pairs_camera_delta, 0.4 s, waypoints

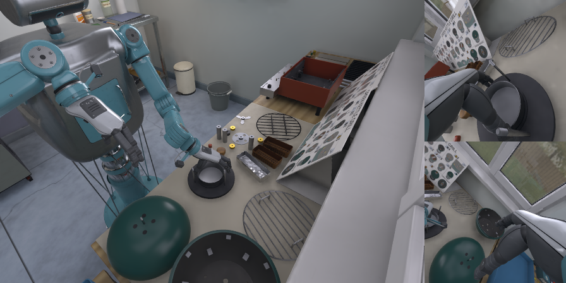R -217 18 510, 5 73 68, 82 36 -45, 96, tips 15 -12 123, 21 106 124, 4 106 125. L -1 122 839, 6 74 67, -99 12 -4, 96, tips 15 20 119, 21 -113 120, 4 -113 121. Base. Camera 1492, -5 -73 -68

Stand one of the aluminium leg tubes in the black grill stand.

R: position x=+0 y=+0 z=+0 | L: position x=+14 y=-146 z=+22 rotation rx=+1.7 ry=+19.2 rz=+18.5 thumb thumb_x=+0 thumb_y=+0 thumb_z=+0 index index_x=+0 index_y=+0 index_z=+0 middle middle_x=+0 middle_y=+0 middle_z=+0
